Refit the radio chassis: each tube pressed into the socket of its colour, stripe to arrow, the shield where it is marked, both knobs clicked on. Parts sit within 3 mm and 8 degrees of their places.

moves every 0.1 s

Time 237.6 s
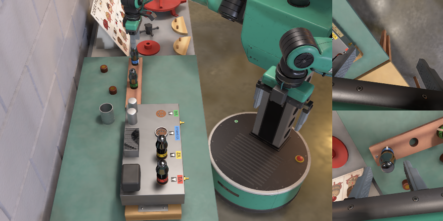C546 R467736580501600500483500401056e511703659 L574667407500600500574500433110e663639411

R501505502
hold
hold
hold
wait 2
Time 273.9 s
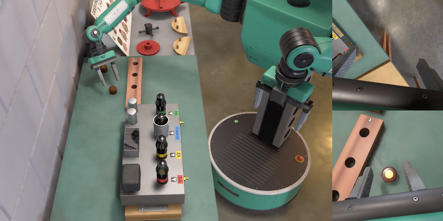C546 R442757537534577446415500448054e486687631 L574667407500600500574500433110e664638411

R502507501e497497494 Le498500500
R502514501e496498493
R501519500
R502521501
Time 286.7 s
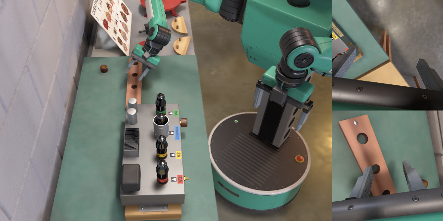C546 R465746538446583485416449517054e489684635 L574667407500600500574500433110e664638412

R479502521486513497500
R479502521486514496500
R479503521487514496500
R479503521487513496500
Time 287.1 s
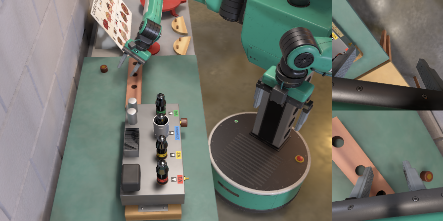C546 R455748546448583479419460543054e498690647 L574667407500600500574500433110e663638412

R479502521487513497500
R479502522487514497500e519513518
R479502522486514496500
R479502521486513496500
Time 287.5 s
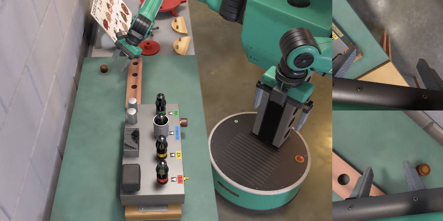C546 R447749554448581474427473562054e506696656 L574667407500600500574500433110e663638412

R479502521487513497500
R477502523487514497500
R473503527487514496500e514509510
R471505530488512496500e513511508
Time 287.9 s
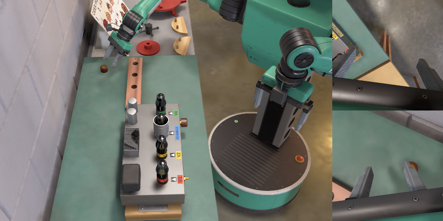C546 R435751566447579469442493581054e513699661 L574667407500600500574500433110e663638412

R472508529491509498500
R476511525494506499500
R486511515
R495509506
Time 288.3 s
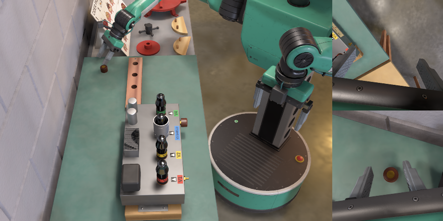C546 R427756574446577467447500585054e516701663 L574667407500600500574500433110e663638411

R500504501
R501501501
hold
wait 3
R502498499
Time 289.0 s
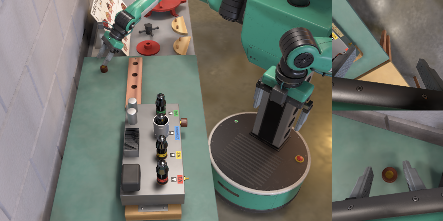C546 R426757575446577467447500585054e516701663 L574667407500600500574500433110e663638411

R503498498
hold
hold
hold
R501502500
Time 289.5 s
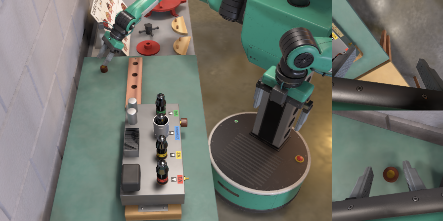C546 R427757574446577467447500585054e516701663 L574667407500600500574500433110e663638411

R501507501
R501514501
R502520501
R502521500e493493496
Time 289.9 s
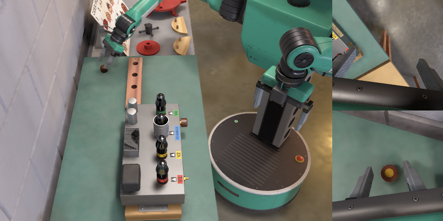C546 R427763574446577467447500585054e515700662 L574667407500600500574500433110e663638411

R501517500e491488495
R502512500e492490495
R502506500e494494496
R501502500e496495498
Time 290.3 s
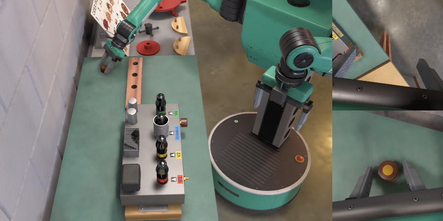C546 R427769574446577467447499585054e512696661 L574667407500600500574500433110e663638411

hold
hold
R501498500500500500460
R501498500500500500460
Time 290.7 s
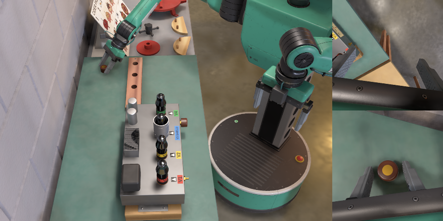C546 R427770574446577467447500585041e512696661 L574667407500600500574500433110e663639412

R501499500500500500460
hold
hold
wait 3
R502493500
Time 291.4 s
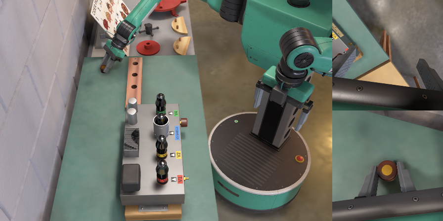C546 R427769574446577467447499585033e512696661 L574667407500600500574500433110e663639412

R502485499
R503472498501499501500
R505461495
R509454490503497502500e503504501
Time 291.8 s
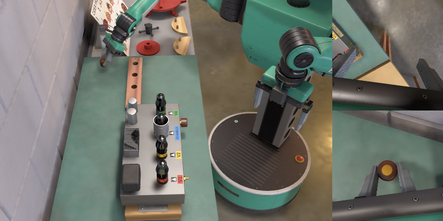C546 R428759573446577467447498585033e514696662 L574667407500600500574500433110e663639412

R512452484505495503500
R516452478507493505500
R521458473509491505500
R525462469510489506500
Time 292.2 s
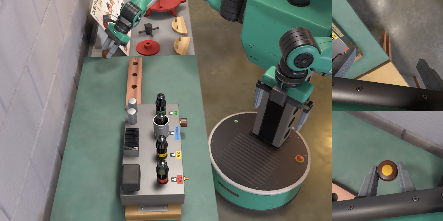C546 R435738563444577470438485577033e512695661 L574667407500600500574500433110e664638411

R527467466511488507500
R528471464512488508500
R529474462512488508500
R530477460512488507500
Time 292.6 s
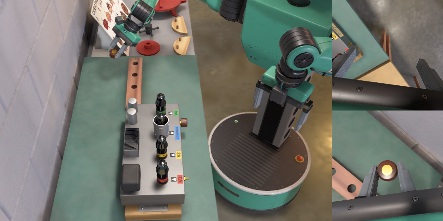C546 R447727548441576473428466561033e504691654 L574667407500600500574500433110e663638411

R531480459512488507500
R532482458512488507500
R532484458512488507500
R532486458512487508500e470479453
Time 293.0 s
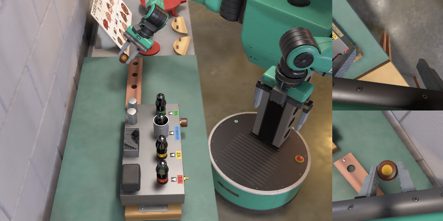C546 R460720530437574475424449539033e491685638 L574667407500600500574500433110e664638411

R532488458512487508500e472476450
R532488458512488507500e474475445
R533489457512488507500
R533490457512488507500
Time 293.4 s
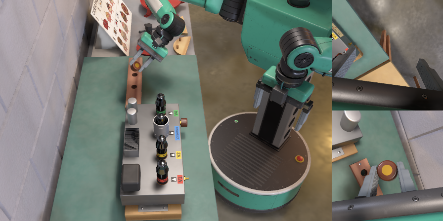C546 R473715512434571476425435515033e480674615 L574667407500600500574500433110e663638412

R533490458512488507500
R533490458512488507500
R533490457512487507500e496476434
R532490456512487507500e501476435
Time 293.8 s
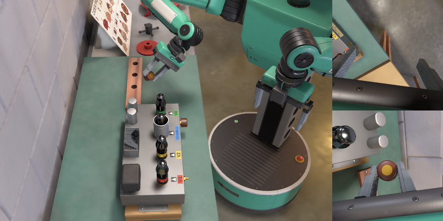C546 R484712496431568477431428493033e476665588 L574667407500600500574500433110e664638412

R532491457511488507500e506478437
R533491457511488508500
R532492457512488508500
R532493457512487507500
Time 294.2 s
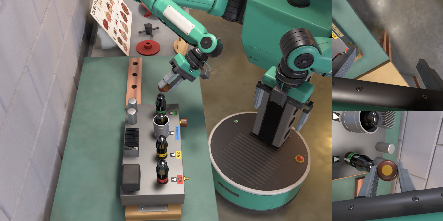C546 R499708474427564476445424465033e481656561 L574667407500600500574500433110e664638412

R531495457511487507500
R530497456511487507500
R531499455512488507500e528490447
R531502455512488507500
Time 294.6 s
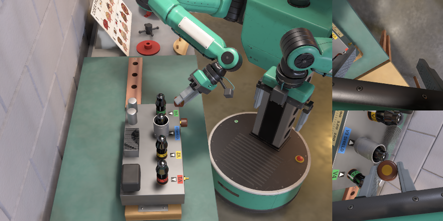C546 R512707455425561474461427444033e491651538 L574667407500600500574500433110e664638412

R529504456511487507500
R528508456511487507500
R526512456512487507500
R523518457512488507500
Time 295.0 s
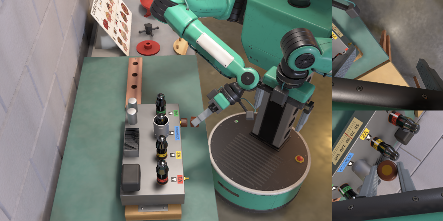C546 R524711436424558471480436426033e504651519 L574667407500600500574500433110e664638412

R520524459511488507500
R516531463509489507500
R510537469508490506500
R503542477507492504500
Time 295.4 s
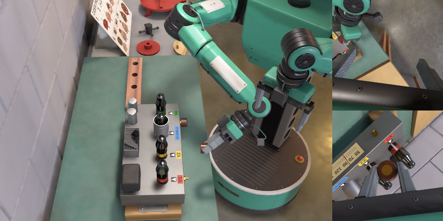C546 R530725420423555468497447415033e516658505 L574667407500600500574500433110e664638412

R497545484505494503500
R493542491503496502500
R492534496
R494522499500499500500
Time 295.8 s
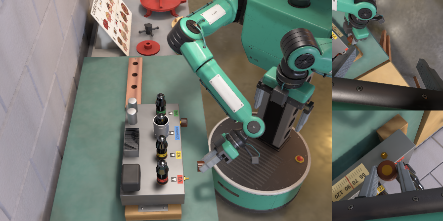C546 R527742416423554467503450413033e519669500 L574667407500600500574500433110e664638412

R497513501
R499505501
R499502501
hold
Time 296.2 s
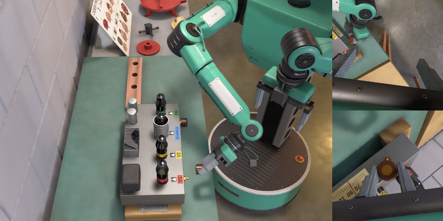C546 R527745416423554466503450413033e519671500 L574667407500600500574500433110e664638412

hold
R500499502
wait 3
R499499502
R499499503
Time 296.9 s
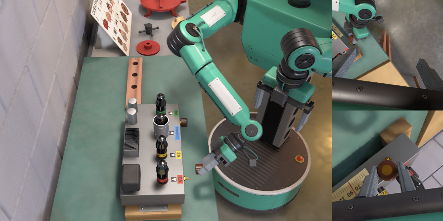C546 R526745416423554466503450413033e518671500 L574667407500600500574500433110e664638412

hold
hold
hold
R499503499
R499507497
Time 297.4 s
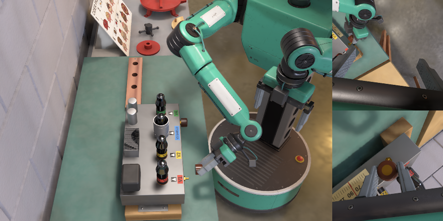C546 R526746416423554466503450413033e518671500 L574667407500600500574500433110e664638412

R498510495
R496511494
R494510494
R493508496
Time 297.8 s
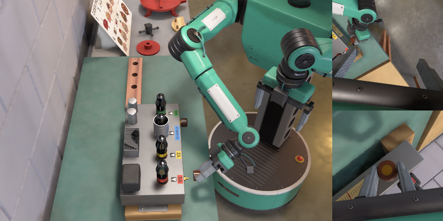C546 R524751413423554466503451413033e519675498 L574667407500600500574500433110e664638412

R492505498
R492503499
R491501500
R491499501
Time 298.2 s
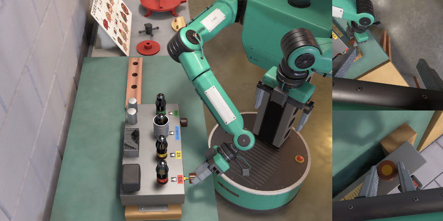C546 R521752412423554466503450413033e519677499 L574667407500600500574500433110e664638412

R490498501
R489498501
R488499501
R488499502
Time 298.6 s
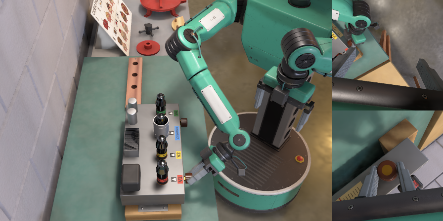C546 R518752412424555466503451413033e517676500 L574667407500600500574500433110e664638412

R484499501500501500500
R482499501
R482499501
hold
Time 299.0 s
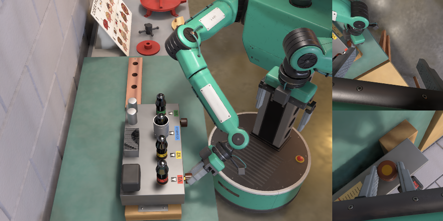C546 R518752412425556465503451413033e516676501 L575667407500600500575500433110e664638412

hold
hold
R492499501
R501499502
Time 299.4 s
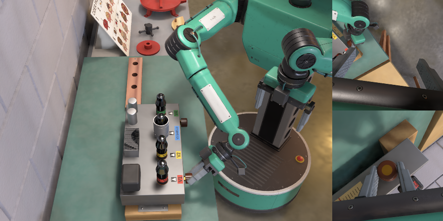C546 R518752412424556466503451413033e516676500 L574667407500600500574500433110e663638412

R502499502
hold
hold
hold
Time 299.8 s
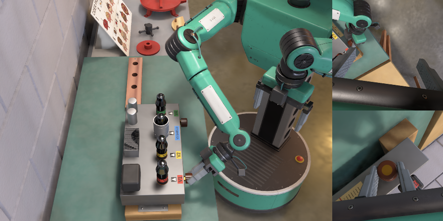C546 R518752412423555466503451413033e517677500 L574667407500600500574500433110e663638412

R496499502
R492499502
R487499502
R483499501
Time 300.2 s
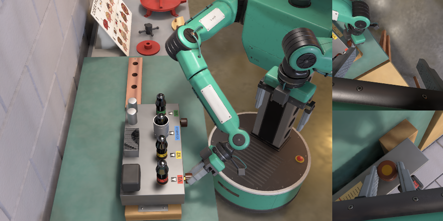C546 R518752412424555466503451413033e516676500 L575667407500600500574500433110e664638412

R480499501
R477499501
R477499501
hold
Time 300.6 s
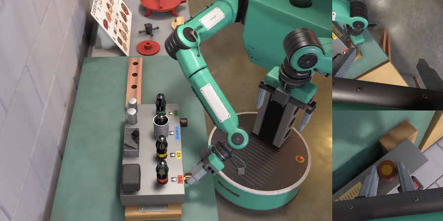C546 R518752412425557465504451413033e515676501 L575667407500600500575500433110e663638412

hold
hold
R490499501
R500499502
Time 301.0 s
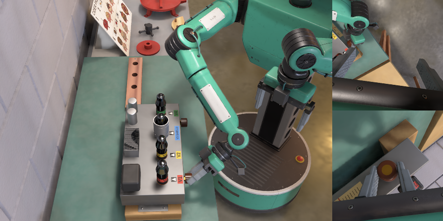C546 R518752412425556466503451413033e516676501 L575667407500600500574500433110e663638412

R502499502
R501499503
hold
hold
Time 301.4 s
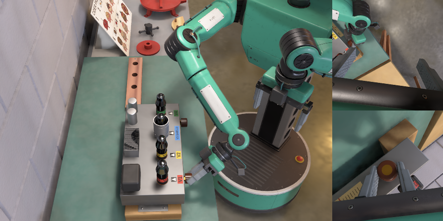C546 R518752412424555466503451413033e516676500 L574667407500600500574500433110e663638412

R500499503500501501521
hold
hold
hold
